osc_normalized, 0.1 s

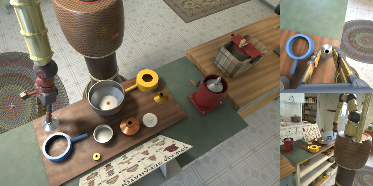R 289 -573 102, -5 -41 -91, -99 11 0, 44. Base. Camera 847 -585 907, -32 42 -85, 76 64 3

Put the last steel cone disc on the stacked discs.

[-0.005, -0.003, -0.015, 0.000, 0.000, 0.000, 0.33, 0.000, 0.000, 0.000]
